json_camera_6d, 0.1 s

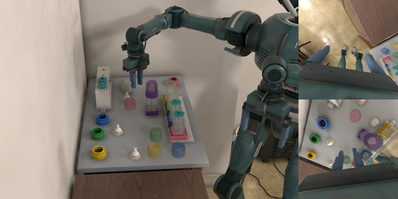R -52 -67 1637, 1 86 51, 66 -39 64, 28. L 329 101 1146, 0 86 51, -72 -35 60, 110. Base. Camera 962, 0 -86 -51
{"right": {"position": [-0.052, -0.067, 1.637], "rotation": [-0.751, -0.330, 0.572, 0.660, -0.386, 0.645], "gripper": 0.028}, "left": {"position": [0.329, 0.101, 1.146], "rotation": [-0.691, 0.369, -0.621, -0.723, -0.350, 0.596], "gripper": 0.110}, "base": [0.000, 0.000, 0.000]}

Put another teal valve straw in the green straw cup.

{"right": {"position": [-0.099, -0.084, 1.674], "rotation": [-0.752, -0.333, 0.568, 0.659, -0.384, 0.647], "gripper": 0.028}, "left": {"position": [0.329, 0.101, 1.146], "rotation": [-0.691, 0.369, -0.621, -0.723, -0.350, 0.596], "gripper": 0.110}, "base": [0.000, 0.000, 0.000]}
